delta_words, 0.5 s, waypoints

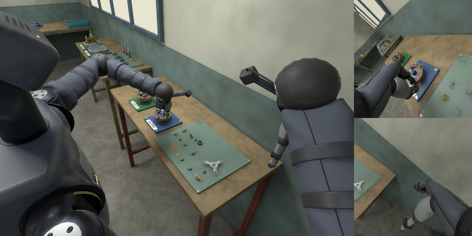R 247 316 303, 0 100 0, 83 0 56, 96, tips 15 -12 123, 21 106 124, 4 106 125, -13 107 122, -28 104 102. L -52 563 795, -1 100 6, 15 6 -99, 0, tips 16 -36 125, 17 -54 126, 6 -44 65, -10 -42 58, -22 -41 52. Base. Camera 672, 0 60 80, 100 0 0

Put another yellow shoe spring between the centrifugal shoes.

R right 0 L left 46 down 8 away 112 ccw 25t501491497i500508497m500500500r500501500l500500500 B500500500
